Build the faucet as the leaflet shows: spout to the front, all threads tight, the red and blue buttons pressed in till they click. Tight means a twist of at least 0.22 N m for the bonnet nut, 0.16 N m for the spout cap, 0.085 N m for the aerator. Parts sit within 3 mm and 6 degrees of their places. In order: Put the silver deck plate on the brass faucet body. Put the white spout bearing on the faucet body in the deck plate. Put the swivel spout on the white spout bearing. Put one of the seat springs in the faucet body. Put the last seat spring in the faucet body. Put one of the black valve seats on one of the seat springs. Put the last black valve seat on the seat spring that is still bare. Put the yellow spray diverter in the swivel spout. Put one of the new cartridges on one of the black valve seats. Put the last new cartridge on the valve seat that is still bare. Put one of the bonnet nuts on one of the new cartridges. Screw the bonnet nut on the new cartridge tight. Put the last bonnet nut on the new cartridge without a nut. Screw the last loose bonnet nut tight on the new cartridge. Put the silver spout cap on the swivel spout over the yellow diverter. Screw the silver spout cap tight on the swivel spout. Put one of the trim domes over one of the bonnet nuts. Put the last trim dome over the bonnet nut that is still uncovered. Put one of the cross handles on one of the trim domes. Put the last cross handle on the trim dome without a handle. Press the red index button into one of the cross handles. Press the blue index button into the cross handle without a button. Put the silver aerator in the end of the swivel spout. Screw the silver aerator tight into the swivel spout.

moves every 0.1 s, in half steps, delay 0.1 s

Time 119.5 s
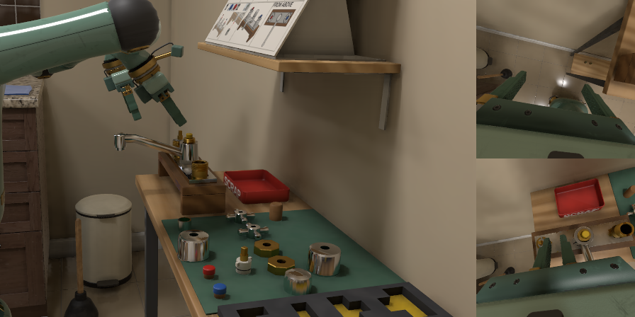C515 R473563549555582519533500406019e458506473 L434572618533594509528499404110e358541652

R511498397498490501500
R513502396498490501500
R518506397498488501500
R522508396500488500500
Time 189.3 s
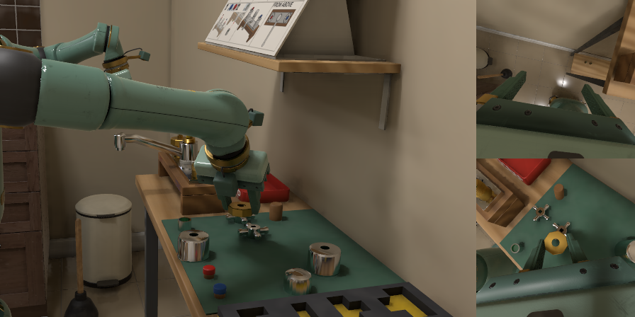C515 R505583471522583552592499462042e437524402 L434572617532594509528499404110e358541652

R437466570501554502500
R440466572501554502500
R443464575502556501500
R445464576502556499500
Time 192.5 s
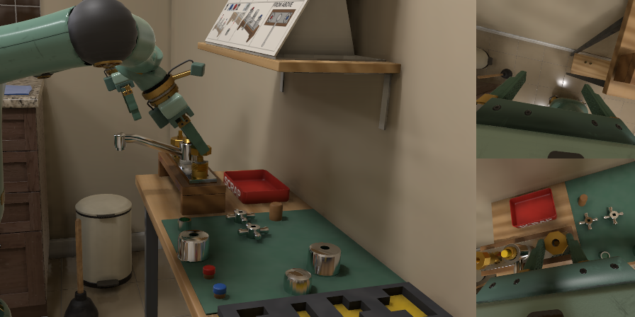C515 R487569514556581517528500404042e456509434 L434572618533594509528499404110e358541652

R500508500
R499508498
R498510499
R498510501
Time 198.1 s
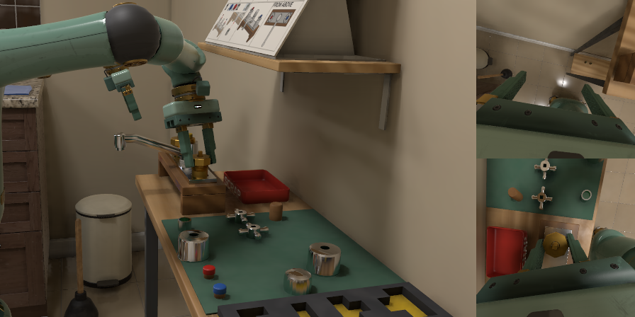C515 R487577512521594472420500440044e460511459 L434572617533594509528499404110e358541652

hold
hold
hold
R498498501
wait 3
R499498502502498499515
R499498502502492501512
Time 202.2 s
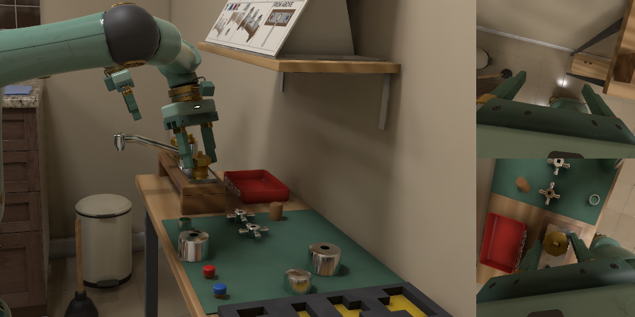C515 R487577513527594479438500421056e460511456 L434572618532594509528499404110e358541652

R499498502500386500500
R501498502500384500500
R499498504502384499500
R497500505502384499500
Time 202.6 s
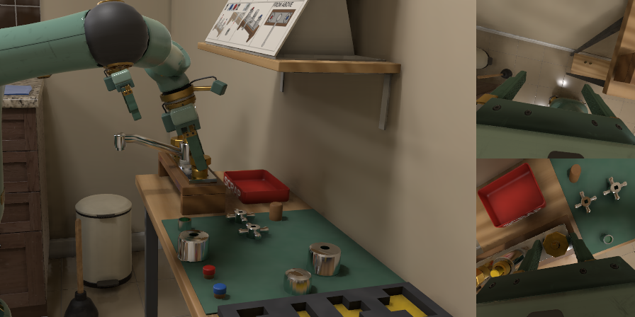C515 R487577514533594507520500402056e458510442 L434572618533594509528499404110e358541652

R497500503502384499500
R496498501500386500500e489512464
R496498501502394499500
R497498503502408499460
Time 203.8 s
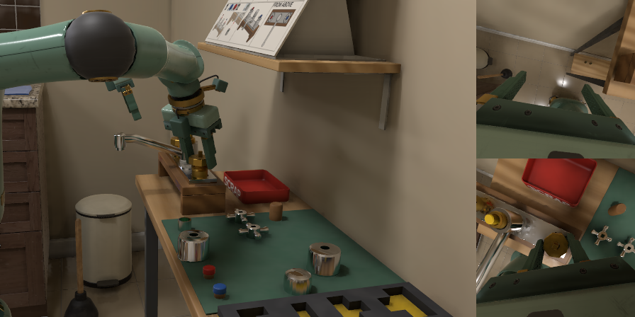C515 R487577515523594526574500433045e455514431 L434572618532594509528499404110e358541652

R499500496501616502500
R497500497501618502500
R497502497501618502500
R495502497501616502500
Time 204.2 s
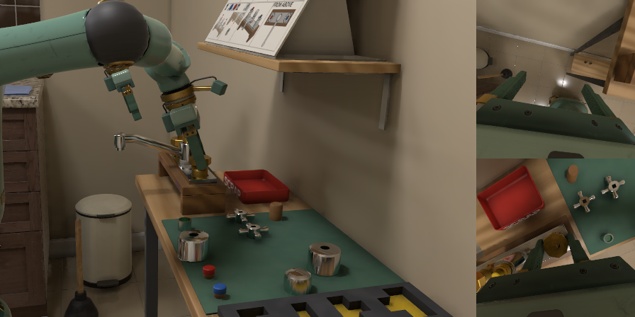C515 R487577514534594502506500400045e458510443 L434572618532594509528499404110e358541652

R495500497500608500500
R494500500500594500500
R494500502500566500500
R494500502500538500500
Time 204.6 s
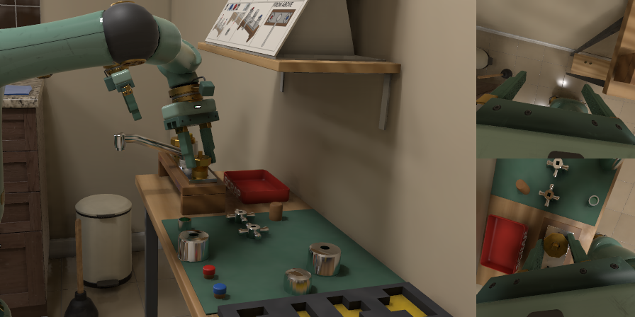C515 R487577512525594477432500427045e460510456 L434572617532594509528499404110e358541652

R497500503501516502500
hold
R497500503500500500500
hold
R498498501
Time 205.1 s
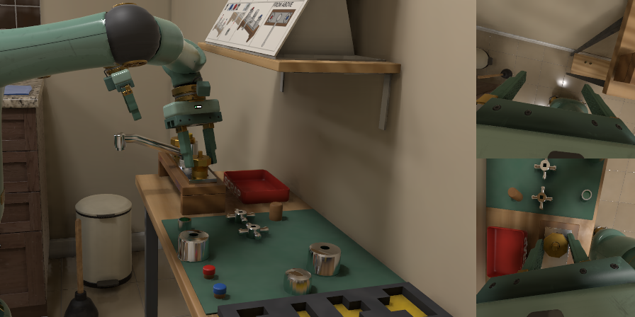C515 R487577512521594473420500440045e460511458 L434572617532594509528499404110e358541652

hold
hold
hold
R498498501
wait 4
R499500502500498500514
R497500505500492500511
R497500505500474500500
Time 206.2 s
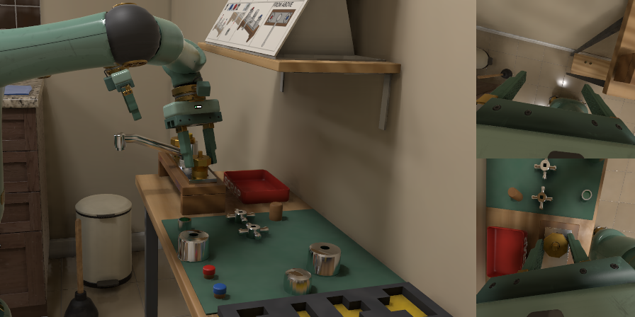C515 R487577512521594473420500440053e460511458 L434572617533594509528499404110e358541652

R501498502500454500500
R502498499500424500500
R501500502500396500500
R499500502502386499500
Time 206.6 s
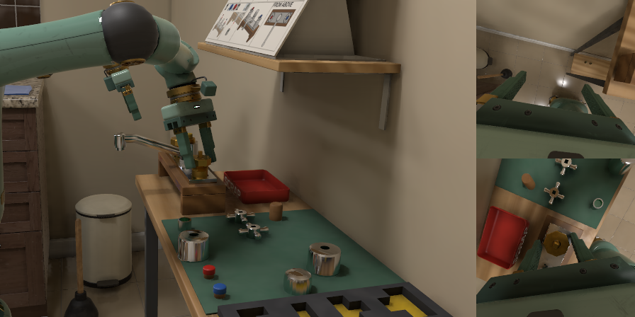C515 R487577513527594479440500420056e460510454 L434572618533594509528499404110e358541652

R499498504502384499500
R499498504500384500500
R497500503500384500500
R497500503502384499500
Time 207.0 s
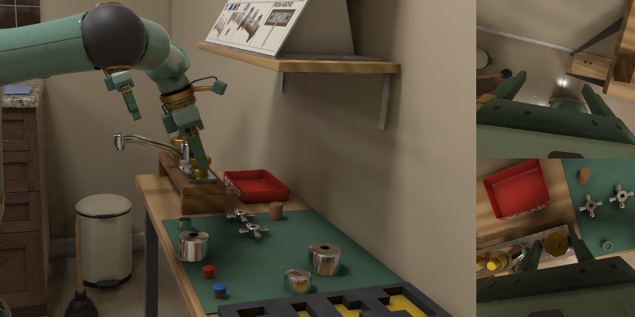C515 R487577514532594511533500406056e457512439 L434572618533594509528499404110e358541652

R497500503502386501500
R497498503501396502500
R496498501502410499460
R496498501502440499460
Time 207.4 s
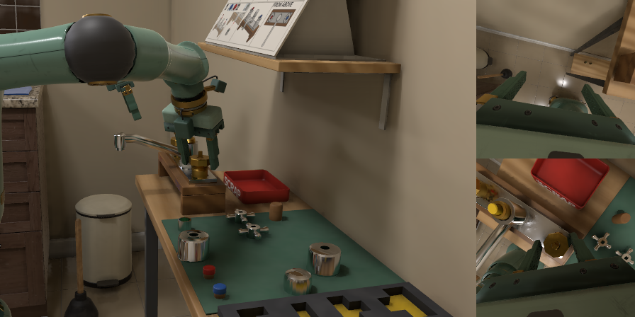C515 R486578515512594531593501463056e455515431 L434572617533594509528499404110e358541652

R498498501500474500460
R498500501500512500490e498490499
R500500500500546500490
R501500498498578501490
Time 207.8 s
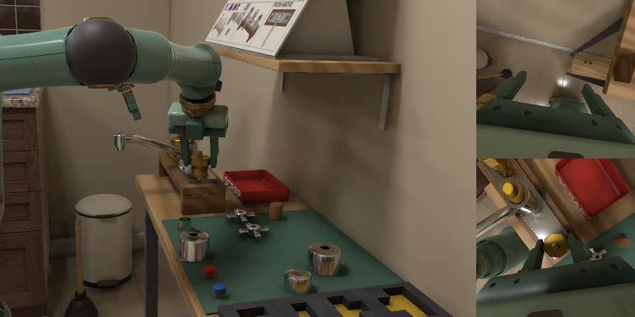C515 R486578515505594534599500484045e455515431 L434572617533594509528499404110e358541652

R501500498498602501500
R501500496500612500500
R499500496500616500500
R499500496501618502500
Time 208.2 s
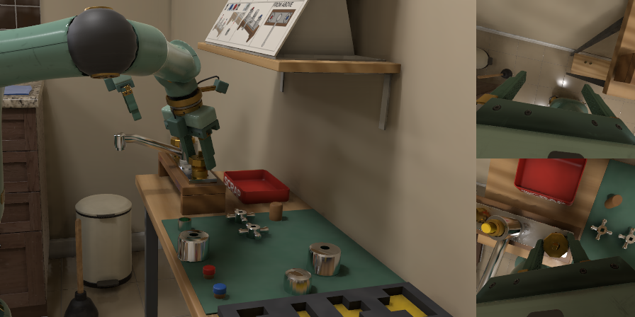C515 R487578515523594525573500432045e456512433 L434572618532594509528499404110e358541652

R497500497501618502500
R495500497500618500500
R495500497500618500500
R493500498500608500500
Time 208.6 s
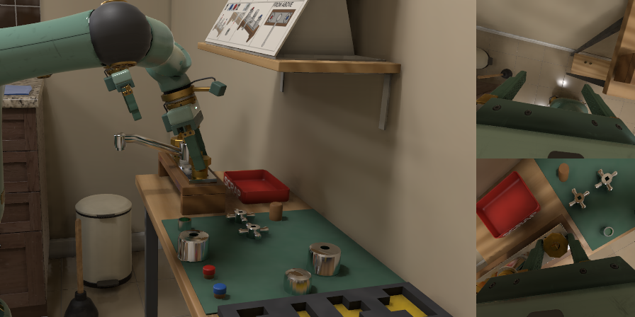C515 R487578513533594494481500402045e459510447 L434572617532594509528499404110e358541651

R494500500500592500514
R494500502500560500511
R496498501500528500500
R499498498500492500500
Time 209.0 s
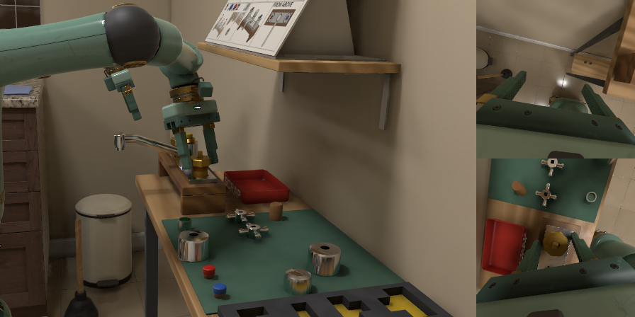C515 R487578513522594474425500434057e460511458 L434572618532594509528499404110e358541651

R502498499500460500500
R502498501502426499500
R501500504502398499500e492488444
R499498502502386499500
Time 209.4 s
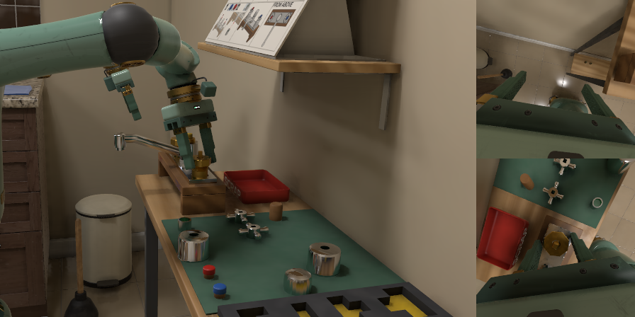C515 R487578513526594479438500421056e460511454 L434572618532594509528499404110e358541652

R499498502500386500500
R499498504501384498500
R497500505502384499500
R497500503500384500500
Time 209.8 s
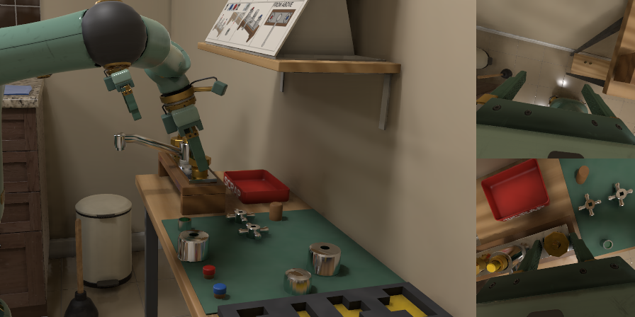C515 R487578514532594511531500405056e457511439 L434572618533594509528499404110e358541652

R497500503500384500500
R496498501502394499500
R496498501502410499460
R496500501502438499460
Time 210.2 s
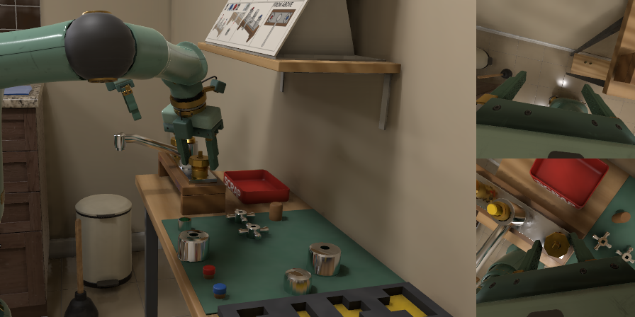C515 R486578515513594531592500462056e455514430 L434572618533594509528499404110e358541652

R498500501501468502460
R498500501501508502490
R500500500500544500490
R501500498498576501490
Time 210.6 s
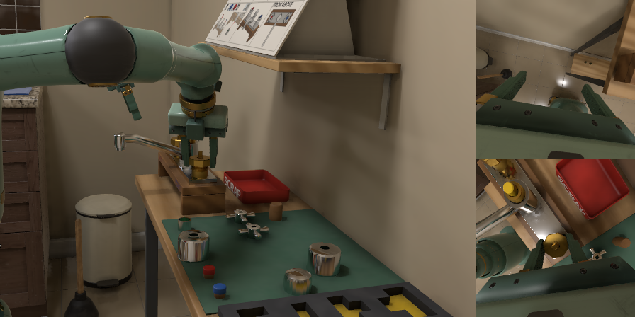C515 R486578515505594534599500485042e455516430 L434572618533594509528499404110e358541652

R501500498499600502500e501480512
R501500498501612502500
R499500496501616502500
R499500496501618502500
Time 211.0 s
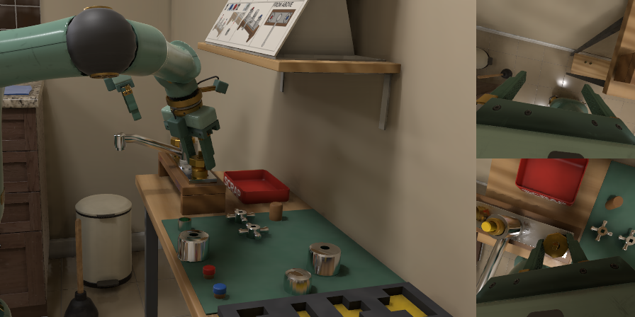C515 R487578515523594526574500433042e456512433 L434572618532594509528499404110e358541652

R497500497501618502500
R495500497501618502500
R495500497501616502500
R493500498501608502500
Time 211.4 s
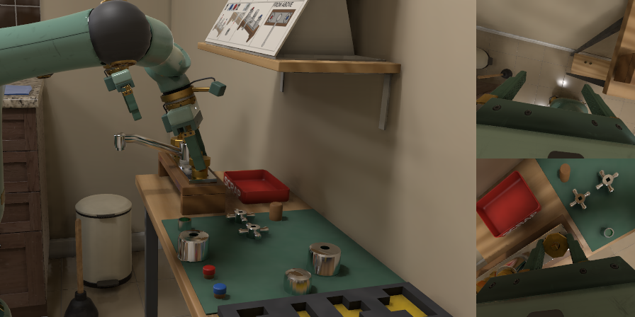C515 R487578513534594494483500401042e459510447 L434572618532594509528499404110e358541652

R494500500501596502500
R494500502501566502500
R495500504500536500500
R495500504500516500500
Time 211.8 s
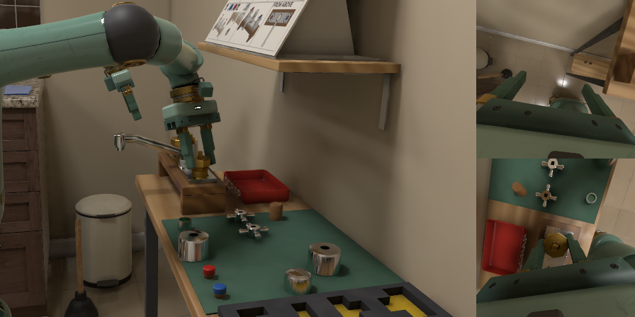C515 R487578512523594475427500432042e460511458 L434572617532594509528499404110e358541652

hold
hold
R497498503502498501514
R499498502502492501500
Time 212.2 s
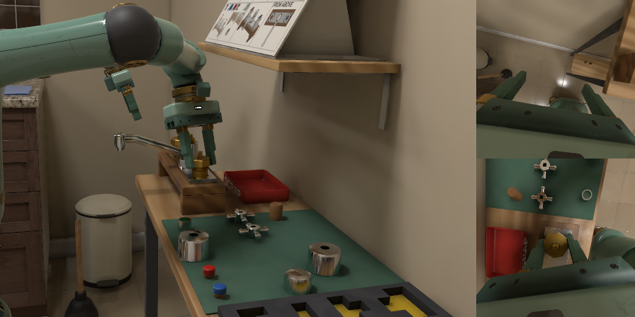C515 R487578512521594472420500440042e460511459 L434572617532594509528499404110e358541652

R499498502500476500500
R499498504500454500500
R500498506502422499500e495488460
R500498506502396499500
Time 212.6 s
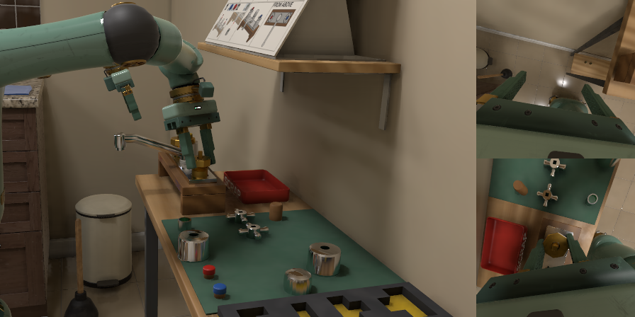C515 R487578512525594477433500426044e460510456 L434572617532594509528499404110e358541652

R499498504500386500500
R499498502499384498500
R499500502502384499500
R497500505502384499500
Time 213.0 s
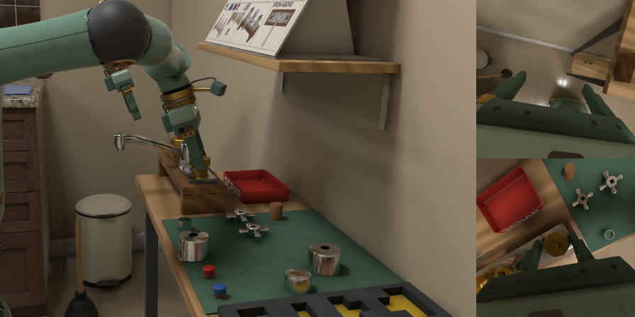C515 R487578514534594504511500401056e458510442 L434572618533594509528499404110e358541652

R497498505502384499500
R497498503502386499500
R496500501502396499500e494512481
R496500501502410499460
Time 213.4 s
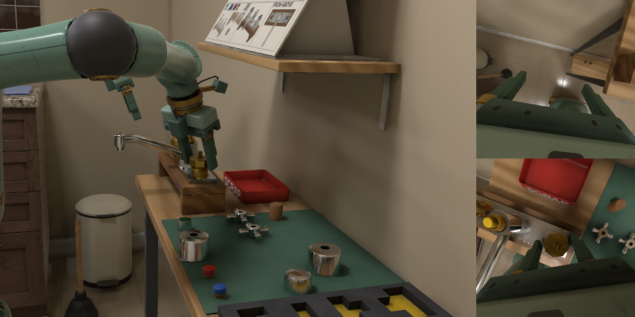C515 R486578515518594529584500446056e455514431 L434572618533594509528499404110e358541652

R496498501500440500460
R496498501500472500460
R498500501500512500490
R500500500500546500490
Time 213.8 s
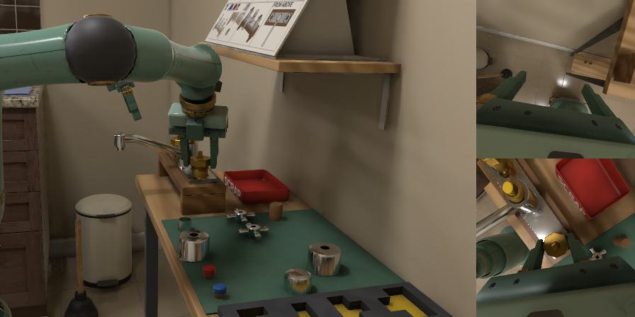C515 R486578515503594534599500490045e455515431 L434572618532594509528499404110e358541652

R502500499500578500490
R501500498498602501500
R501500498499612502500
R501500496501616502500e511478545
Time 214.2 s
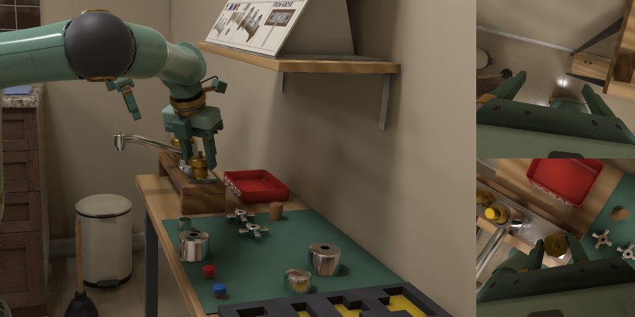C515 R487578515520594527580500440045e455513432 L434572617532594509528499404110e358541652

R499500496500618500500
R499500496501620502500
R497498497501618502500
R497498497500616500500
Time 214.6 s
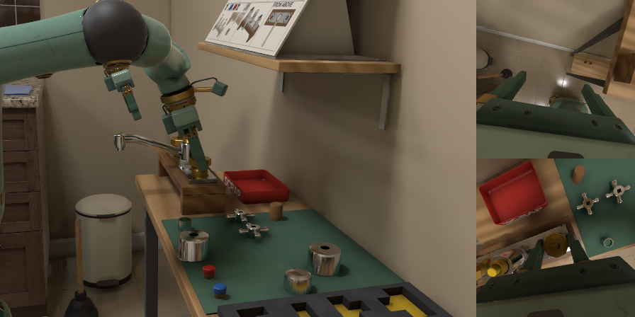C515 R487578514533594505514500401045e458509443 L434572618532594509528499404110e358541652

R495498497500608500500
R496498499500594500515
R496498499500562500511
R498498501500526500500
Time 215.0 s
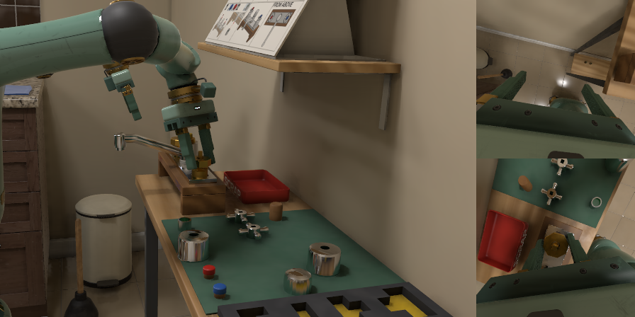C515 R487578513524594477430500428050e460510456 L434572617532594509528499404110e358541652

R500498500500492500500
R500500500500462500500
R500500500500426500500
R501498502502398499500
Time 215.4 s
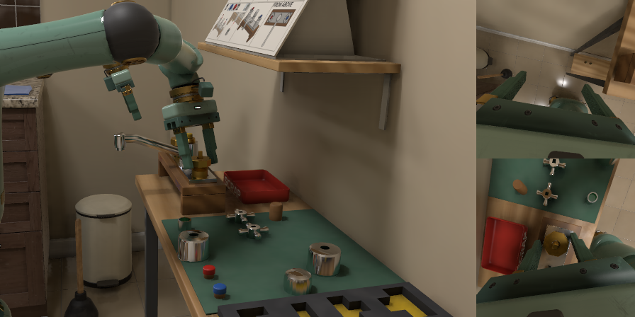C515 R487578513524594477432500427056e460510456 L434572618532594509528499404110e358541652

R501498504501386498500e489492432
R499498504501384498500
R497500505500384500500
R497500505500384500500
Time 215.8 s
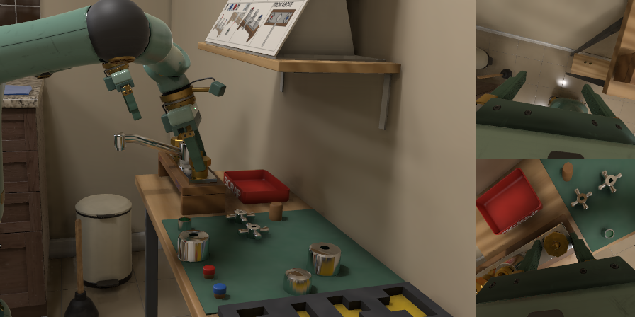C515 R487578514534594503509500400056e458509443 L434572618533594509528499404110e358541652

R497500503502384499500
R496500501502384499500
R497498503502394499500
R497498503502410499460
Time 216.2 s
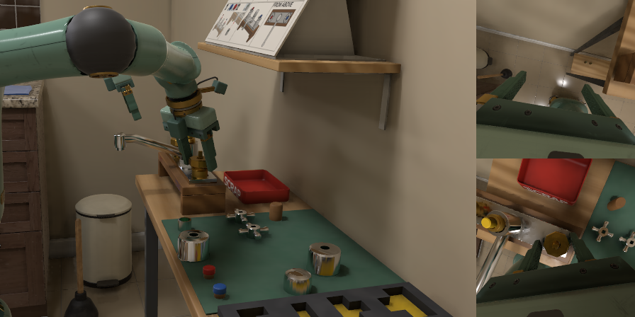C515 R486578515519594528583500445056e455513431 L434572617533594509528499404110e358541652

R498500501500438500460
R496500499501468502460
R498500501500508500490
R499500498500544500490
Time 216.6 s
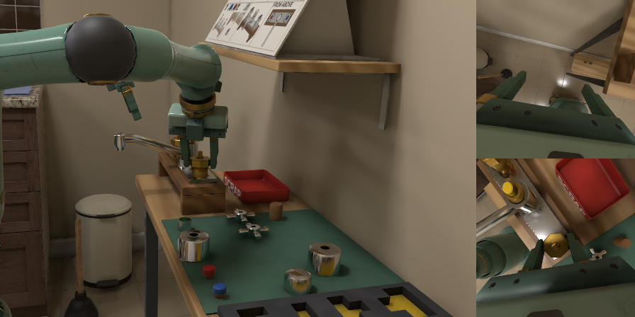C515 R486578515504594534599500488044e456515431 L434572618532594509528499404110e358541652

R501500498499576502490
R501500496499600502500e502480514
R501500496501612502500
R499500496501616502500
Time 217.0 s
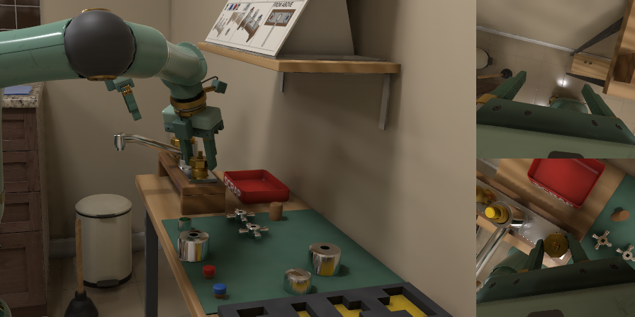C515 R487578515520594528581500441045e455513432 L434572618532594509528499404110e358541652

R498500494501618502500
R496500495501618502500
R496500495501618502500
R497500497501616502500e510494570
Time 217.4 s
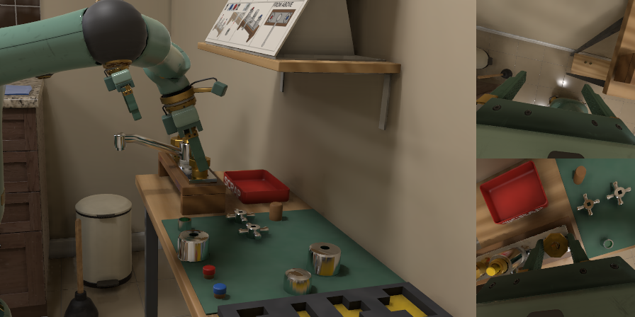C515 R487578514534594502505500400044e458509443 L434572618532594509528499404110e358541652

R495498497501608502500
R495498497500596500500
R496498499500568500500
R496498501500536500500
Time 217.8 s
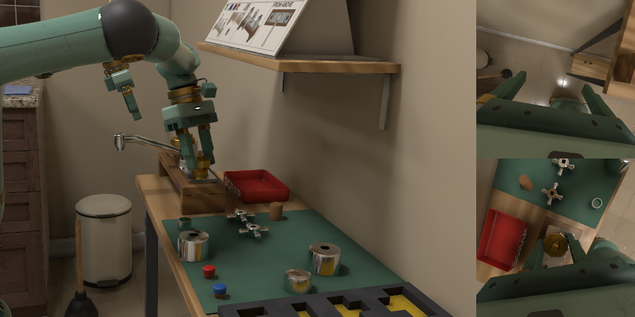C515 R487578512524594477431500427044e460509457 L434572618532594509528499404110e358541652

R498498501500516500500
hold
hold
R499498502500498500515
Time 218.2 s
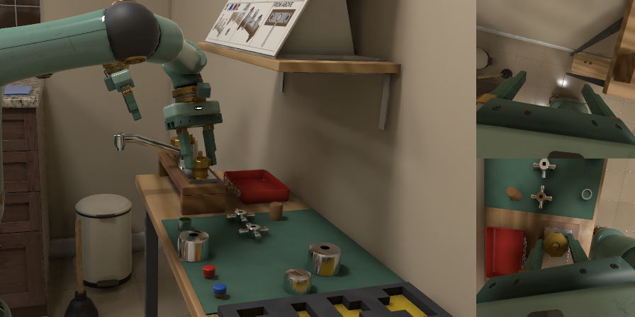C515 R487578512520594473420500440044e460510459 L434572617532594509528499404110e358541652

R499498502499492498512
R500498500499474498500
R500500500500454500500
R502500501500424500500
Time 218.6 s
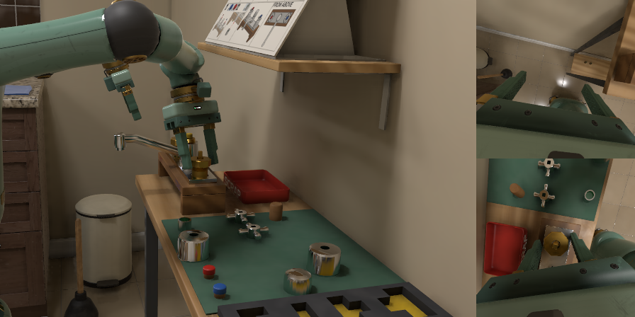C515 R487578513523594475426500433056e460509458 L434572618532594509528499404110e358541652

R501498504502398499500
R499498504502386499500
R499500502500384500500
R499500502500384500500e485504434
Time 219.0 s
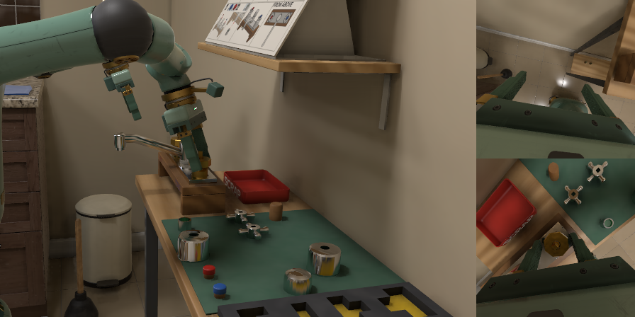C515 R487578514534594496489500401056e459509446 L434572618533594509528499404110e358541652

R497500505502384499500
R495498506502384499500
R497498503500386500500
R497500503500396500500
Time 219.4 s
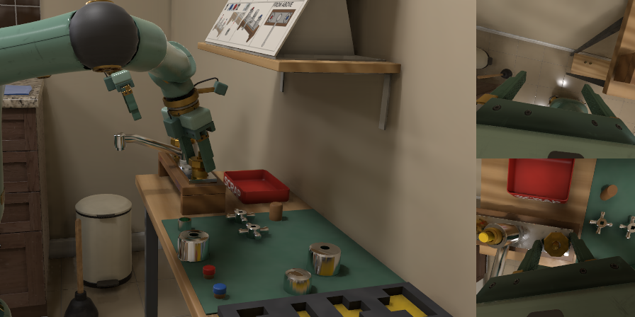C515 R487578514527594521562500422056e456511433 L434572618533594509528499404110e358541652

R497500503502410499460
R498498501502440499460
R498498499500472500460
R499498498500512500490
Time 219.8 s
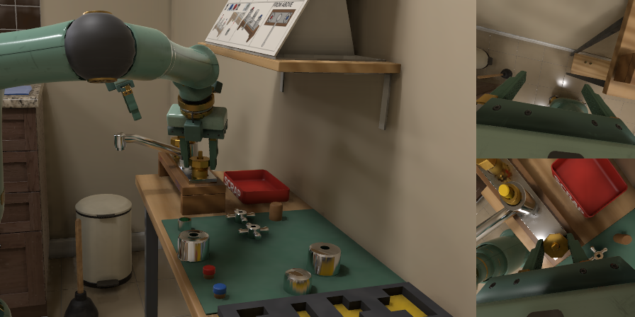C515 R486578515505594534599500487044e455514431 L434572618532594509528499404110e358541652

R499498498500546500490
R501498498500578500490
R501498496500602500500
R501498496501612502500e506478529
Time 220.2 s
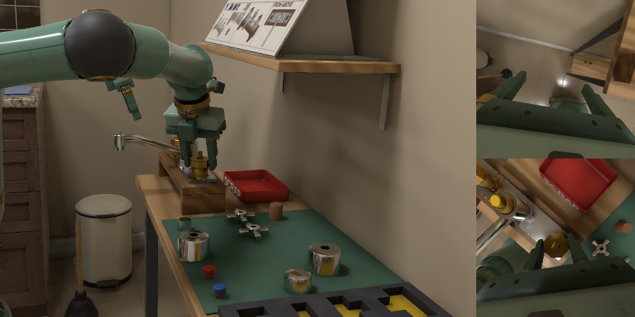C515 R487578515515594531591500458044e455513431 L434572618532594509528499404110e358541652

R500498494501616502500
R498498494501618502500
R498498494501618502500
R499498496500618500500
